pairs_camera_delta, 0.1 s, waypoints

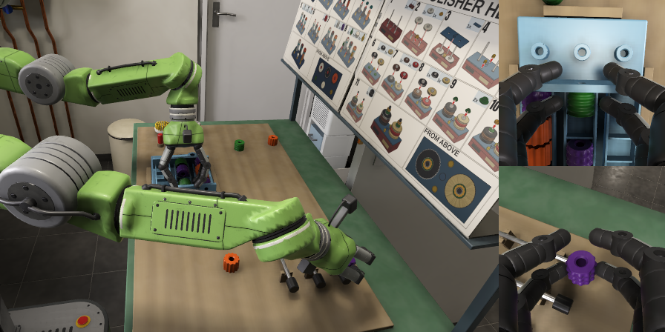R 185 163 653, 58 32 75, 61 44 -66, 15, tips 18 -17 145, 18 14 144, -18 20 146, -18 -22 146. L -154 38 855, 0 97 23, -97 6 -25, 36, tips 18 26 147, 18 -26 147, -18 -26 147, -18 26 147. Base. Camera 582, 9 -83 -54

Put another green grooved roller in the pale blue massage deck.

R: position x=-72 y=-44 z=+54 rotation rx=-7.2 ry=-11.2 rz=+3.3 grip=-1 thumb thumb_x=+0 thumb_y=+0 thumb_z=+0 index index_x=+0 index_y=+0 index_z=-1 middle middle_x=+0 middle_y=-7 middle_z=-2 ring ring_x=+0 ring_y=+7 ring_z=-2 | L: position x=+20 y=-53 z=+13 rotation rx=-8.9 ry=-3.2 rz=-8.5 grip=+6 thumb thumb_x=+0 thumb_y=+3 thumb_z=+0 index index_x=+0 index_y=-4 index_z=+0 middle middle_x=+0 middle_y=-3 middle_z=+0 ring ring_x=+0 ring_y=+3 ring_z=+0 | base forward=+0 left=+0 turn_left=+0.0
